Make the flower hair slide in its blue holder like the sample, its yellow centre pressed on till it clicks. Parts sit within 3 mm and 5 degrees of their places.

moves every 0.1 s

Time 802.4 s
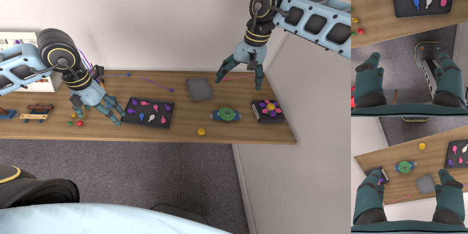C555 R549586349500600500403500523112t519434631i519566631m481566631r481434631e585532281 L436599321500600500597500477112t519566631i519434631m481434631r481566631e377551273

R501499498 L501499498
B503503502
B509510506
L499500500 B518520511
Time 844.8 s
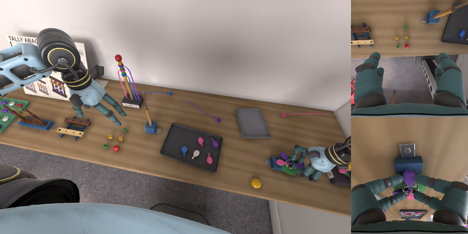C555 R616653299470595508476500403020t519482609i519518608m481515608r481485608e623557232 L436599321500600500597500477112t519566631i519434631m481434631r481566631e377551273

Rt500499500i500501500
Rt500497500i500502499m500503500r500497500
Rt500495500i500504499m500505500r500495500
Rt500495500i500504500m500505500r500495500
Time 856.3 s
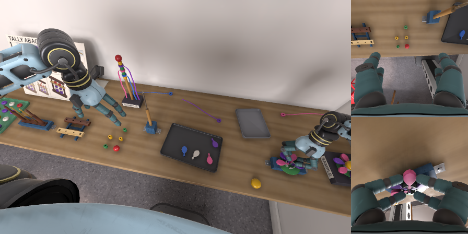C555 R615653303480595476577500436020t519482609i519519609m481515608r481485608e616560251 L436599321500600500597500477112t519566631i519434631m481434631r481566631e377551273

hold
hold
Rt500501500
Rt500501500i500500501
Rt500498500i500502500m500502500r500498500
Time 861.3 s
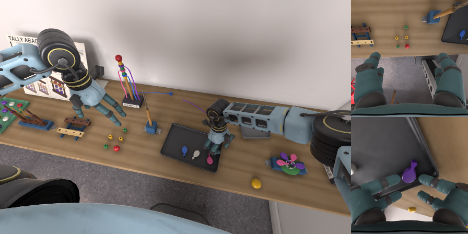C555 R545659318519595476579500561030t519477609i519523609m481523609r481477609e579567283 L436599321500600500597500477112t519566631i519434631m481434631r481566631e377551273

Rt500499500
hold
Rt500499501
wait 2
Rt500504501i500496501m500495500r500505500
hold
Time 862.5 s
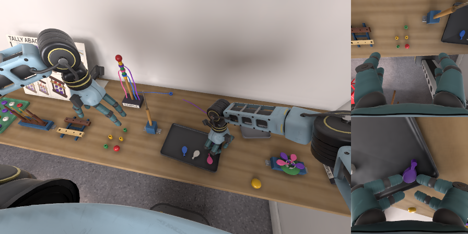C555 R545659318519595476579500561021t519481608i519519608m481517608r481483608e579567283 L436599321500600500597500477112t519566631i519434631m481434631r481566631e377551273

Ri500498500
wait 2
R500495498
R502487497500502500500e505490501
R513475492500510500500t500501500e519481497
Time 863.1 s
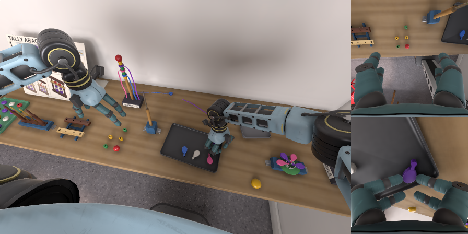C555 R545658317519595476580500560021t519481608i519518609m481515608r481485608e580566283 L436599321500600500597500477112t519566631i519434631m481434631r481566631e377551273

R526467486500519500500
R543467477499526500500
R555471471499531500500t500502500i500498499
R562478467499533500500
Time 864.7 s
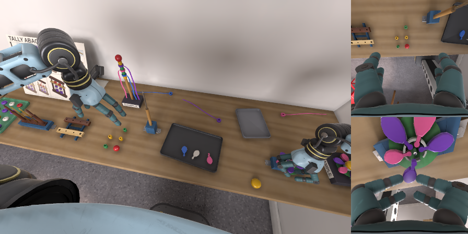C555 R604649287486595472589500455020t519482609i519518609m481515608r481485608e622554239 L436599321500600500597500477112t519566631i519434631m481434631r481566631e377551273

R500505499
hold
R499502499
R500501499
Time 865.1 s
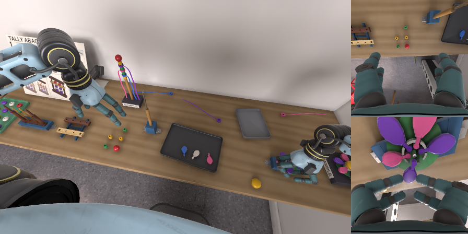C555 R604650287486595472589500455020t519482609i519518609m481515608r481485608e622554240 L436599321500600500597500477112t519566631i519434631m481434631r481566631e377551273

hold
hold
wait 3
R498500500
hold
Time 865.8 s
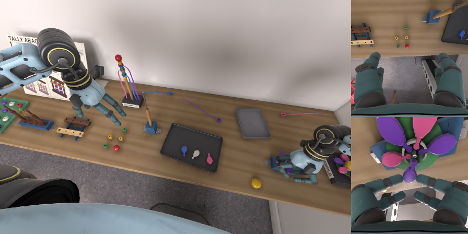C555 R604650287486595472589500455020t519482609i519518609m481515608r481485608e622554240 L436599321500600500597500477112t519566631i519434631m481434631r481566631e377551273

hold
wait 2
R499500499500501500500
R498500499500502500500
R498501499
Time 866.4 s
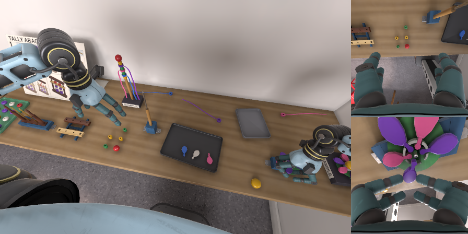C555 R603650287486595472589500454020t519482609i519518609m481515608r481485608e621554240 L436599321500600500597500477112t519566631i519434631m481434631r481566631e377551273

hold
R499502499
R500503499
R500503499
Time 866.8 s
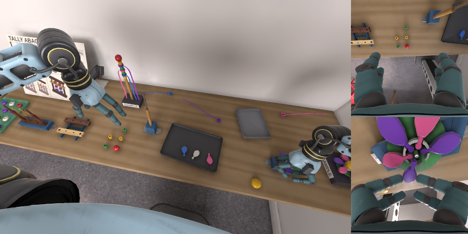C555 R603651287486595472588500453020t519482609i519518609m481515608r481485608e621555240 L436599321500600500597500477112t519566631i519434631m481434631r481566631e377551273

R500502499
hold
hold
hold
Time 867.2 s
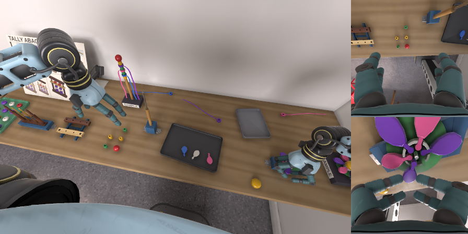C555 R603652287486595473588500453020t519482609i519518609m481515608r481485608e621555240 L436599321500600500597500477112t519566631i519434631m481434631r481566631e377551273

R500501499
R500503499
R500504499
R500504499
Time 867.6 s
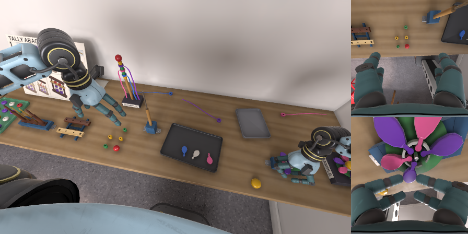C555 R603653287486595473588500453020t519482609i519518609m481515608r481485608e621555241 L436599321500600500597500477112t519566631i519434631m481434631r481566631e377551273

hold
hold
hold
hold
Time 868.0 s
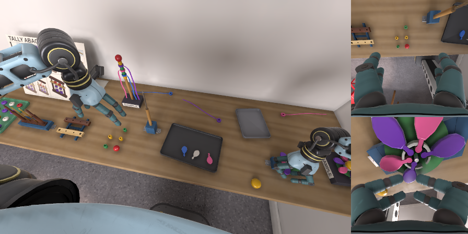C555 R603653287486595473588500453020t519482609i519518609m481515608r481485608e621556241 L436599321500600500597500477112t519566631i519434631m481434631r481566631e377551273

hold
Rt500501500i500499500
Rt500499500i500501500m500501500r500499500
Rt500496500i500504500m500504500r500496500
Rt500494500i500505500m500506500r500494500
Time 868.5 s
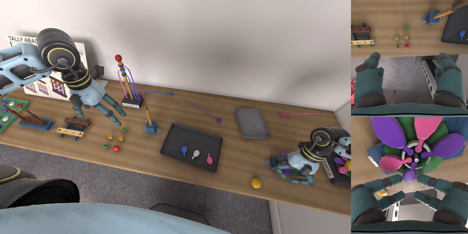C555 R603653287486595473588500453024t519480609i519520609m481517608r481483608e621556241 L436599321500600500597500477112t519566631i519434631m481434631r481566631e377551273

Rm500505500r500495500
Rt500498500i500502500m500505501r500495501
hold
R499498499
R499493499m500501500r500499500
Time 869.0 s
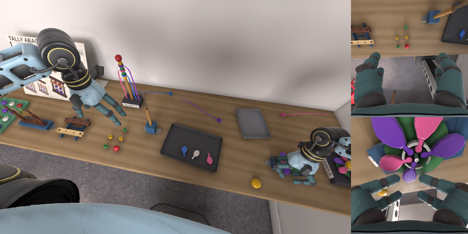C555 R603653287486595473588500453030t519477609i519523609m481523609r481477609e621556241 L436599321500600500597500477112t519566631i519434631m481434631r481566631e377551273

R495486500500499500500
R480479503500495500500
R461475506500491500500
R443478508500488500500
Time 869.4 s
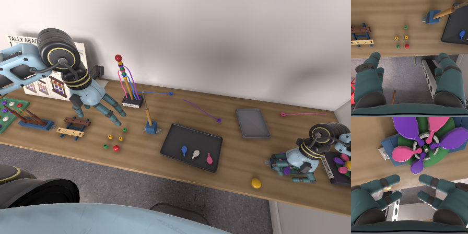C555 R598648288487595472590500457030t519477609i519523609m481523609r481477609e621554241 L436598321500600500597500477112t519566631i519434631m481434631r481566631e376551273

R431483510500486500500
R425490511500486500500e483499542
R423494511500486501500e478500547
R422498511500486501500e471503552
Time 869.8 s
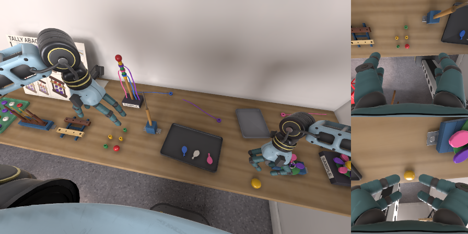C555 R575644291492595470596499472030t519477609i519523609m481523609r481477609e617553252 L436599321500600500597500477112t519566631i519434631m481434631r481566631e377551273

R422502510500485501500e465506553
R422506510500485501500
R424509510500486501500
R430514510501487501500
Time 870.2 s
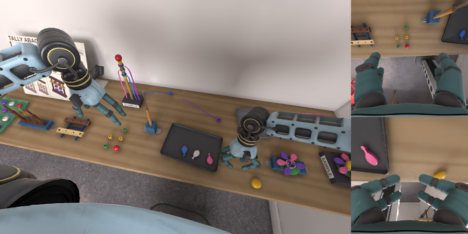C555 R550645295497595469599499488030t519477609i519523609m481523609r481477609e604556269 L436598321500600500597500477112t519566631i519434631m481434631r481566631e377551273

R440518508501488501500
R457518506501491501500
R474516503501494501500
R488512501
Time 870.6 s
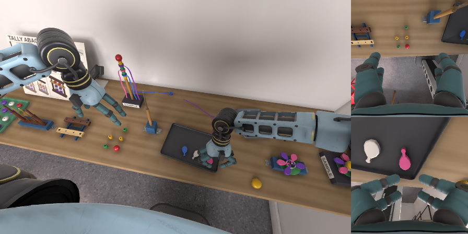C555 R534650297500595469600499500030t519477609i519523609m481523609r481477609e591561278 L436598321500600500597500477112t519566631i519434631m481434631r481566631e377551273

R496508500
hold
R500502499
R500501499500500500500
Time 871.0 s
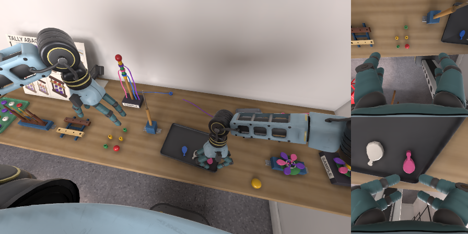C555 R533652297500595469600500501030t519477609i519523609m481523609r481477609e590563279 L436598321500600500597500477112t519566631i519434631m481434631r481566631e377551273

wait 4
R501499499
hold
R502499499
hold
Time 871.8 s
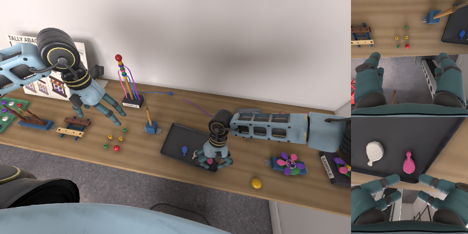C555 R533652297500595469600500501030t519477609i519523609m481523609r481477609e590563279 L436598321500600500597500477112t519566631i519434631m481434631r481566631e377551273

R501500499
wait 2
R500505499
R500510499
R500514499500499500500
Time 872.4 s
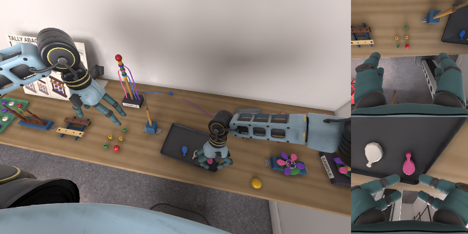C555 R533654297500595469600500501030t519477609i519523609m481523609r481477609e589563279 L436598321500600500597500477112t519566631i519434631m481434631r481566631e377551273

R500514499
R500512499
R501508499
R501505499
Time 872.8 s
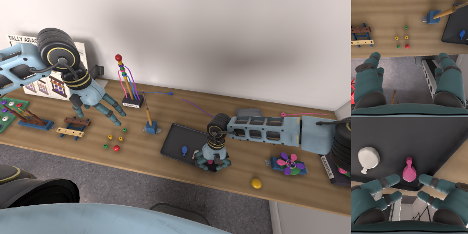C555 R533658297501595469600500502030t519477609i519523609m481523609r481477609e588566279 L436598321500600500597500477112t519566631i519434631m481434631r481566631e377551273

R501503499
hold
hold
hold
Rt500505500i500495500m500495500r500505500
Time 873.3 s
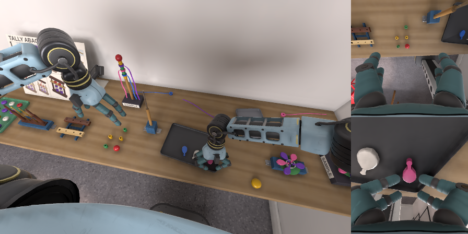C555 R533658297501595469600500502030t519477609i519523609m481523609r481477609e588566279 L436599321500600500597500477112t519566631i519434631m481434631r481566631e377551273

hold
hold
Rm500499500r500501500
Ri500498499m500498499r500502499
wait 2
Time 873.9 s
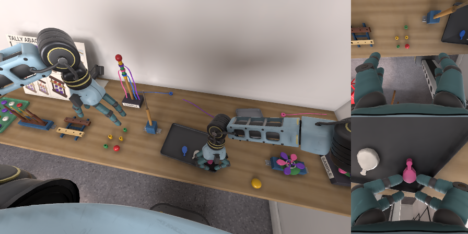C555 R533659297501595469600500502021t519481608i519519608m481518608r481482608e588566279 L436598321500600500597500477112t519566631i519434631m481434631r481566631e377551273

Rt500501500
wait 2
R501495498
R503488498500500500500
R513476497500498500500m500499500r500501500
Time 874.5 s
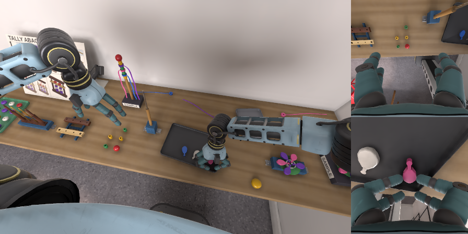C555 R533657297501595469600500502021t519482609i519519608m481517608r481483608e588565279 L436598321500600500597500477112t519566631i519434631m481434631r481566631e377551273

R526468495500496500500i500498500
R542466492500495500500
R555470490500494500500t500501499e540473474
R564477488499493500500t500502499
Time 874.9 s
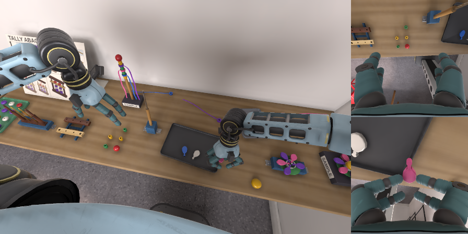C555 R544647296502595470600500507021t519482609i519519609m481516608r481484608e599558274 L436598321500600500597500477112t519566631i519434631m481434631r481566631e377551273

R568482488499493500500
R569487487499493500500
R570490487499493499500t500501500
R571494487499492499500
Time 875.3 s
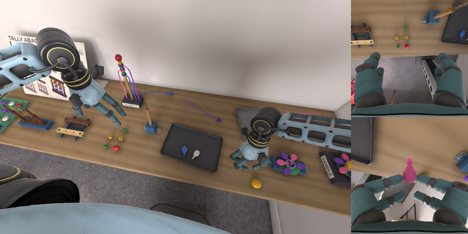C555 R566642292504595470599501514020t519482608i519519609m481516608r481484608e611552261 L436598321500600500597500477112t519566631i519434631m481434631r481566631e377551273

R572496487500492499500
R572499487500492499500e520494462
R572501487500493499500e517493464
R571504487500493499500e513497467
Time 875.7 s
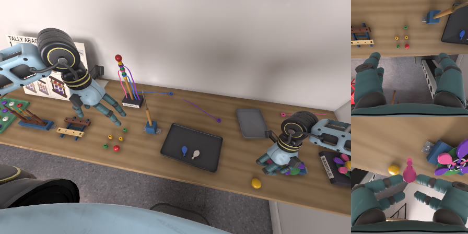C555 R589642289506595470597500523020t519482609i519519609m481516608r481484608e619550248 L436599321500600500597500477112t519566631i519434631m481434631r481566631e377551273

R570506487500493499500e511504467
R565510488499493499500e508508473
R557513489499494499500
R543513492500495499500
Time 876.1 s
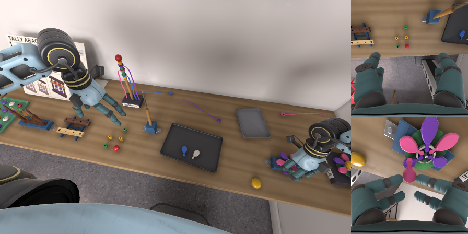C555 R610645286509595471595501530020t519482609i519519609m481516608r481484608e622552239 L436598321500600500597500477112t519566631i519434631m481434631r481566631e377551273

R528513494500496499500
R515511496
R506508498
R502506499
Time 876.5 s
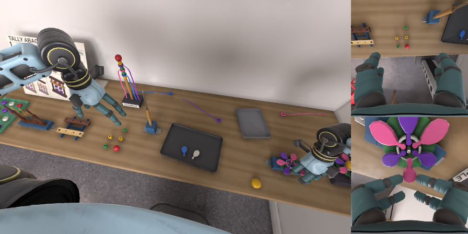C555 R617648285510595471594500533020t519482609i519519609m481516608r481484608e622553238 L436598321500600500597500477112t519566631i519434631m481434631r481566631e377551273

R500505499
R500504499
hold
R499501499
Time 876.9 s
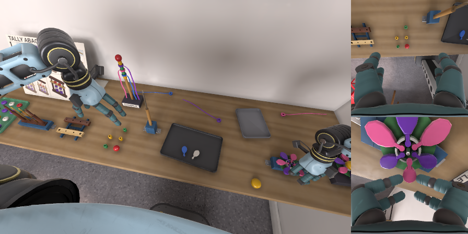C555 R618650285510595471594500533020t519482609i519519609m481516608r481484608e622554239 L436598321500600500597500477112t519566631i519434631m481434631r481566631e377551273

hold
hold
R500500499
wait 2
R500501499500499500500
hold
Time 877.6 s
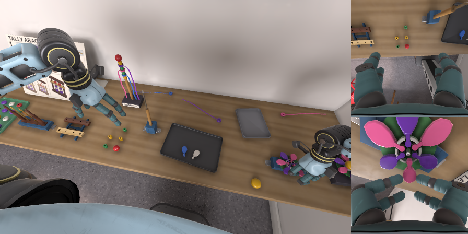C555 R618650285510595471594500533020t519482609i519519609m481516608r481484608e622554239 L436598321500600500597500477112t519566631i519434631m481434631r481566631e377551273

R500502499
R500503499500499500500
hold
R500502499
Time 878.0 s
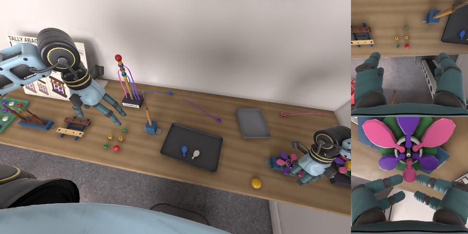C555 R618651285511595471594500534020t519482609i519519609m481516608r481484608e622554239 L436598321500600500597500477112t519566631i519434631m481434631r481566631e377551273

hold
R499501499
hold
hold
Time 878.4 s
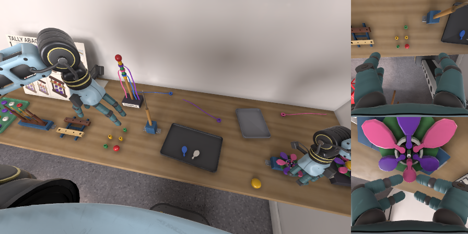C555 R618652285511595471594500534020t519482609i519519609m481516608r481484608e622554239 L436598321500600500597500477112t519566631i519434631m481434631r481566631e377551273

hold
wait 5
R499501500
R499502500
R499503500
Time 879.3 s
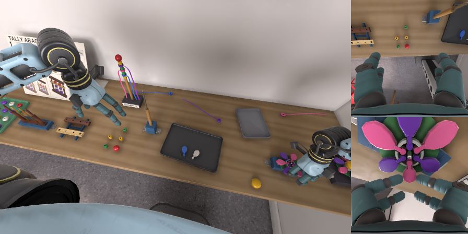C555 R617652285511595471594500534020t519482609i519519609m481516608r481484608e621555240 L436598321500600500597500477112t519566631i519434631m481434631r481566631e377551273

R500503499
R500503499
hold
hold
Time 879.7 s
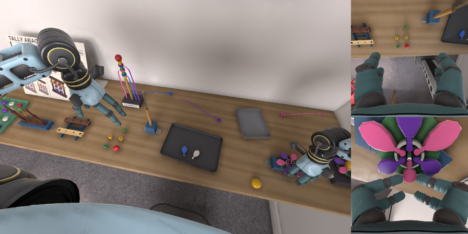C555 R617653285511595471594500534020t519482609i519519609m481516608r481484608e621555240 L436598321500600500597500477112t519566631i519434631m481434631r481566631e377551273

hold
Ri500498499
Ri500499500
Rt500499500i500501500
Rt500497500i500503500m500503500r500497500
Rt500495500i500505500m500505500r500495500
Rm500505500r500495500
Ri500502500m500505500r500495500
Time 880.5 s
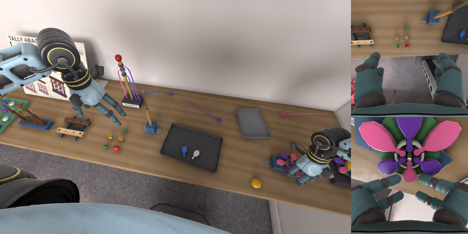C555 R617653285511595471594500534028t519478609i519523609m481520608r481480608e621555240 L436598321500600500597500477112t519566631i519434631m481434631r481566631e377551273

Rm500503501r500497501
Rt500499500m500502501r500498501
R499495499
R499490499501500500500
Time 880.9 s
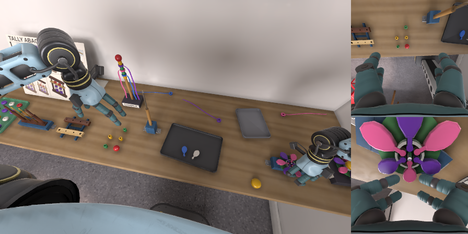C555 R617653285511595471594500534031t519476609i519523609m481523609r481477609e621555240 L436598321500600500597500477112t519566631i519434631m481434631r481566631e377551273

R489484498503500501500
R474480497506500502500m500501500r500499500
R455481496509500503500
R441487495511500504500
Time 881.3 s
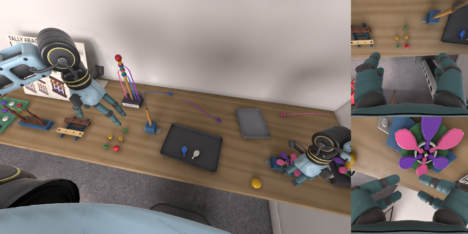C555 R608647284509597478594499535031t519476609i519523609m481523609r481477609e623553235 L436598321500600500597500477112t519566631i519434631m481434631r481566631e377551273

R433495494513500505500
R429502493513500506500e500500500
R432509493513500506500
R438515494512500506500
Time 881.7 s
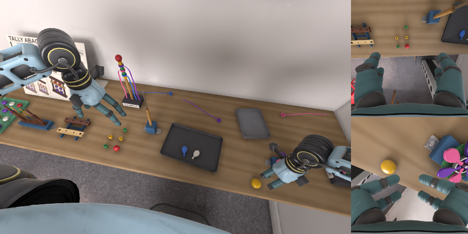C555 R586648283504600492594499535031t519476609i519523609m481524609r481476609e623553234 L436599321500600500597500477112t519566631i519434631m481434631r481566631e377551273

R453519495510500505500
R468519496507500504500
R483515497
R492511498
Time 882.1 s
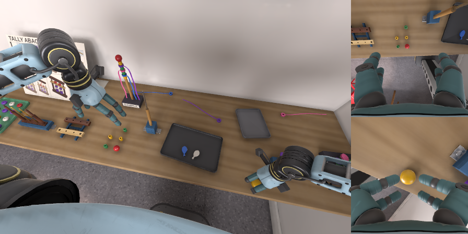C555 R576654282500600499594500535031t519476609i519523609m481524609r481476609e622556238 L436599321500600500597500477112t519566631i519434631m481434631r481566631e377551273

hold
R499503499501500500500
R500501499
hold
